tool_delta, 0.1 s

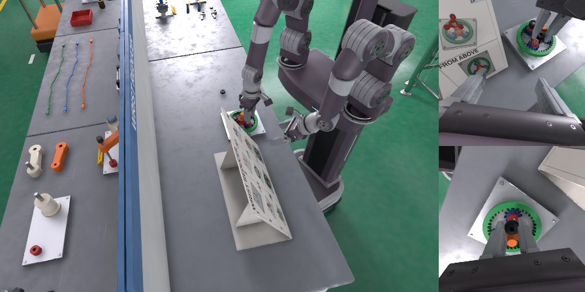R 91 894 890, -2 100 -1, -55 -1 -84, 25. L 192 860 755, -61 71 36, 50 0 86, 90. Base. Camera 974, -3 77 63, 100 4 0

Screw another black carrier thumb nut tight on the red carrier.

R499503505500500500475 L500500500500500500500 B500500500
